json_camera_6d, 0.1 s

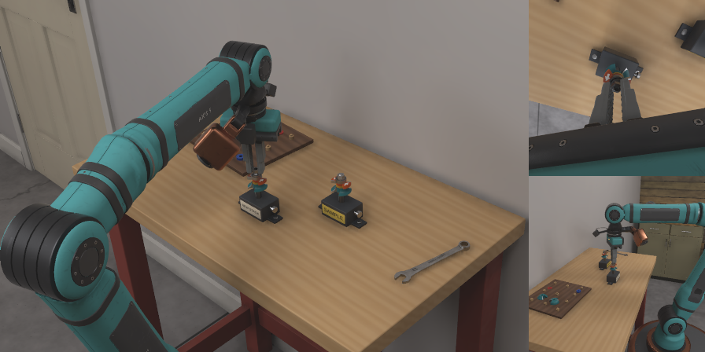R -18 -20 1599, 8 84 54, 97 6 -24, 12. Camera 957, -8 -84 -54
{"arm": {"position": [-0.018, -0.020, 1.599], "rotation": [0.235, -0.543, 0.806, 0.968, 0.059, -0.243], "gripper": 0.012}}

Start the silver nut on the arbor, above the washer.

{"arm": {"position": [-0.017, -0.020, 1.599], "rotation": [0.235, -0.543, 0.806, 0.968, 0.060, -0.242], "gripper": 0.022}}
